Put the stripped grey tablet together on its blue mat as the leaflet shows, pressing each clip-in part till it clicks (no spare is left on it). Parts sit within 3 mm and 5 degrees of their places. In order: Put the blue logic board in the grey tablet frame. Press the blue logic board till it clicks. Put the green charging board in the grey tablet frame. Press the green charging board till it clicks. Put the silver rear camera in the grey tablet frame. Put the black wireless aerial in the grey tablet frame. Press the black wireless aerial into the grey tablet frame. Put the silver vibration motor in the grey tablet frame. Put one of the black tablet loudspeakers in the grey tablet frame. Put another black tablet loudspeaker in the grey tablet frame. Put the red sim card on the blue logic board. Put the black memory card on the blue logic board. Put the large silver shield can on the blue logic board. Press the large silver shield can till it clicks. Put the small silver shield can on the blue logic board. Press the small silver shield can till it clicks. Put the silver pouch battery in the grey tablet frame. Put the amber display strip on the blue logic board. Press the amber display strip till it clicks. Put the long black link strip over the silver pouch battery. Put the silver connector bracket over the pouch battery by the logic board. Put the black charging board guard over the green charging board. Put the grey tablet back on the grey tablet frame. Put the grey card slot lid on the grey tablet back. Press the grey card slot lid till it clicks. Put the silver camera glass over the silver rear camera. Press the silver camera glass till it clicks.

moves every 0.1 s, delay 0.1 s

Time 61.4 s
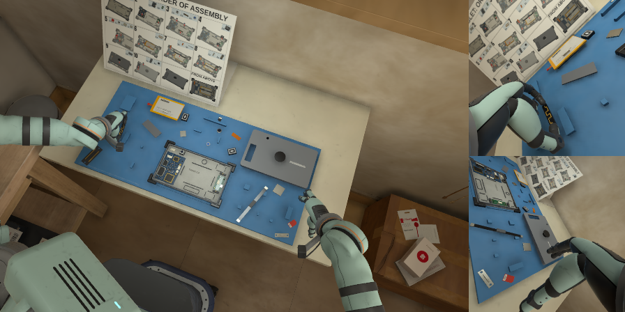C569 R555717288500600500486500599081t513490603i518589604m503590605e565667192 L423741358500600500474500403025t513486590i514435591m506462553e351666316

L517499485500516500500
L519499484500517500500
L519499483500518500500
L519499483500518500500
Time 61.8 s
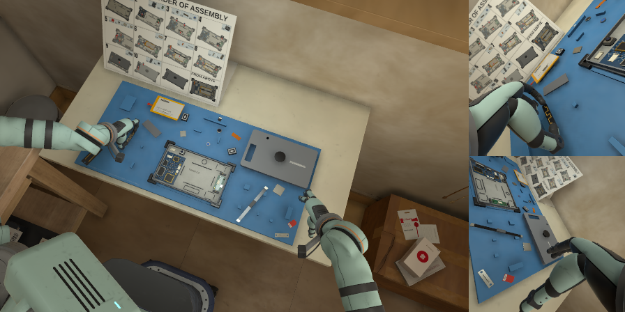C569 R555717288500600500486501599081t513490603i518589604m503590605e565667192 L430741352500600500453500412025t513486590i514435591m506462553e352666317

L519499483500517500500
L519499483500517499500e509498504
L519498484499518499500
L519498484499518500500
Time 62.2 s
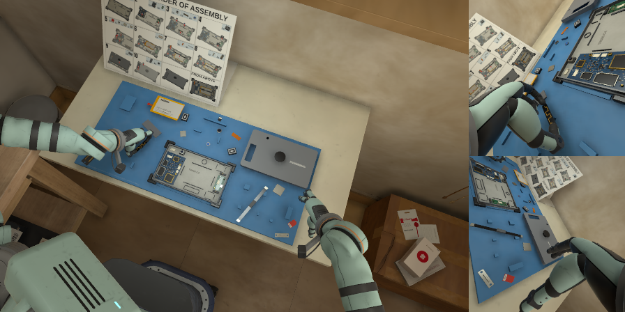C569 R555717288500600500486501599081t513490603i518589604m503590605e565667192 L440741344500600500429500430025t513486590i514435591m506462553e356666319

L519499483500517500500
L518499483500517499500
L519499483500517499500
L519498484500517500500
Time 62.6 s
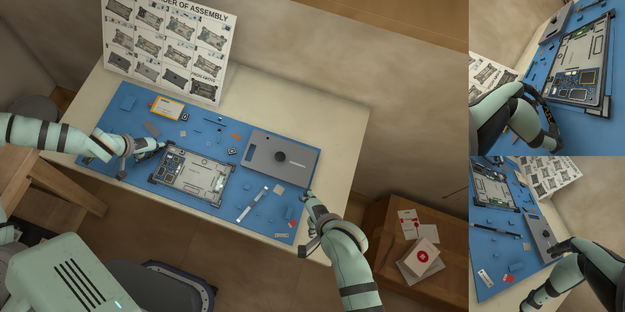C569 R555717288500600500486500599081t513490603i518589604m503590605e565667192 L448741337500600500413500451025t513486590i514435591m506462553e361666321

L519498483500518500500
L519499483499518499500
L518499483499517499500
L518499484500517500500
